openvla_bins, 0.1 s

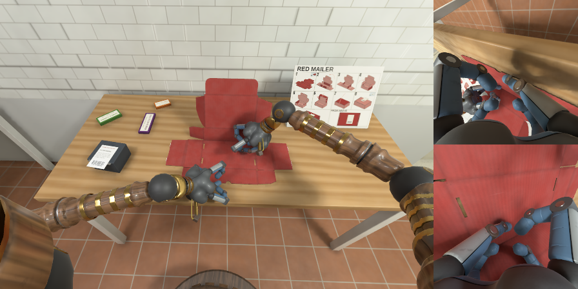R 109 24 923, -48 51 71, -51 -82 25, 9, tips 0 6 175, 34 0 132, 0 34 132, -34 0 132. L 6 153 796, 57 10 82, -53 81 26, 17, tips 0 2 180, 34 0 132, 0 -34 132, -34 0 132. Base. Camera 728, 0 -65 -76

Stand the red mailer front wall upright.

128 128 128 128 128 128 45 128 127 128 128 128 128 128 128 128 128 128 128 128 130 126 125 127 129 18 128 128 128 128 128 128 128 128 128 128 128 128 128 128 128
